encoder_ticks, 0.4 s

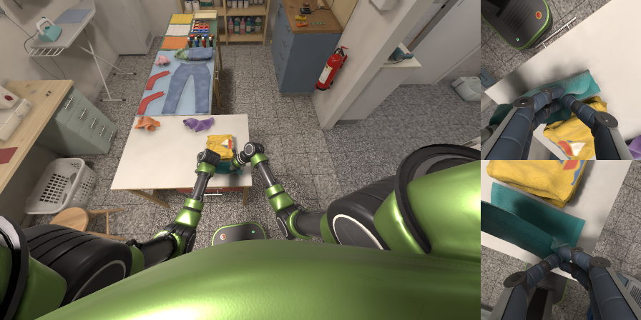R joints -13 2 89 40 -85 77, 487 -51 939, 21 6 -97, 34 -94 2, 0, tips 0 -10 145, 12 5 147, -12 3 145. L joints -22 2 90 -34 -73 -106, 509 103 938, 5 -10 -99, 70 71 -3, 0, tips 0 10 145, 12 -3 146, -12 -5 146. Torso joints 821. Base. Head -9 63. Camera 96 -10 1807, 45 -7 -89, -15 -99 0
1896,2067,3066,2506,1080,2929,0,0,-10,145,12,5,147,-12,3,145,1800,2069,3071,1659,1217,842,0,0,10,145,12,-3,146,-12,-5,146,821,0,0,2048,1949,2765

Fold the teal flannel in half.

1886,2044,3059,2512,1100,2926,0,0,17,129,12,-17,135,-12,-15,135,1795,2047,3068,1660,1222,852,0,0,-18,129,12,19,134,-12,16,135,821,0,0,2048,1949,2765
